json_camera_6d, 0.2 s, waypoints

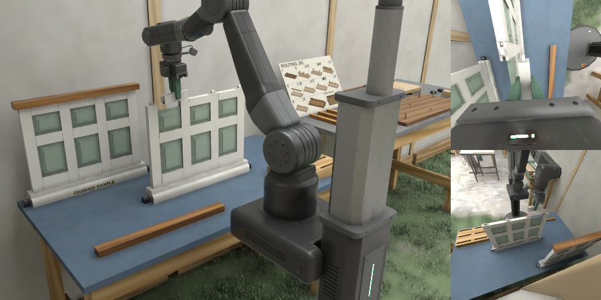R -179 -199 1615, 6 91 41, 62 29 -73, 19. Base. Camera 821, 0 -93 -37
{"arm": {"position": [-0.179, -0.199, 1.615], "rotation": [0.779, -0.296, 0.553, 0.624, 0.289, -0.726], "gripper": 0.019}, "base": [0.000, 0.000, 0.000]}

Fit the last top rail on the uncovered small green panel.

{"arm": {"position": [-0.181, -0.200, 1.617], "rotation": [0.779, -0.296, 0.553, 0.625, 0.288, -0.726], "gripper": 0.000}, "base": [0.000, 0.000, 0.000]}
